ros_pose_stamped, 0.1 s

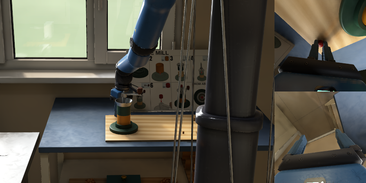R 578 -343 970, 0 0 -100, 0 100 0, 94. L 540 488 787, 7 12 -99, -87 49 0, 17. Base. Camera -1301 -18 1513, 93 21 -31, 23 -97 2
right_pose: {position: {x: 0.5783, y: -0.3428, z: 0.9698}, orientation: {x: 0.000, y: -1.000, z: 0.000, w: 0.000}}
right_gripper: {position: 0.0940}
left_pose: {position: {x: 0.5398, y: 0.4876, z: 0.7867}, orientation: {x: -0.502, y: 0.862, z: 0.034, w: 0.061}}
left_gripper: {position: 0.0166}
base: {forward: 0.0000, left: 0.0000, turn_left: 0.000}

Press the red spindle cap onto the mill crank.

left_pose: {position: {x: 0.5400, y: 0.4877, z: 0.7884}, orientation: {x: -0.502, y: 0.862, z: 0.034, w: 0.061}}
left_gripper: {position: 0.0001}
base: {forward: 0.0001, left: 0.0000, turn_left: 0.000}
